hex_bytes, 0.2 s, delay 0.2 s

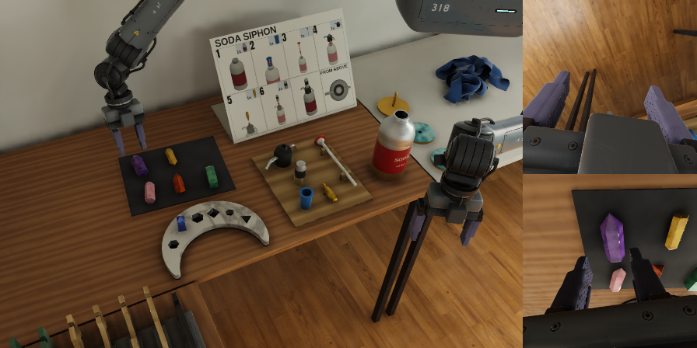R -343 922 975, 11 96 -27, 87 4 49, 47. L 373 841 627, -4 99 -11, -99 -3 11, 94. Base. Camera 1781, 0 72 69, 100 0 0

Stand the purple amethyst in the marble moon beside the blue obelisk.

80580182A8008008007F8800800800800800800000800800800
